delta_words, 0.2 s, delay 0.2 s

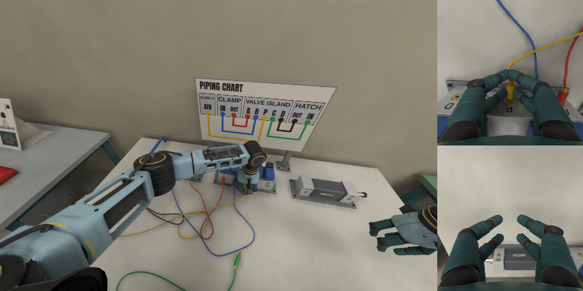R 463 471 112, 0 100 0, -98 0 19, 22, tips 19 -19 131, 19 19 131, -19 19 131, -19 -19 131. L 115 574 338, -1 100 -1, -99 -1 12, 0, tips 19 4 130, 19 -6 131, -19 -11 130, -19 12 130. Base. Head 11 43. Camera 629, 0 68 73, 100 0 0

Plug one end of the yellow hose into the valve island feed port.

R right 0 tipaway 0 open 1t500499500i500500500m500500500r500500500 L right 2 away 15 tipaway 0t500475483i500537471m500536475r500464475 B500500500
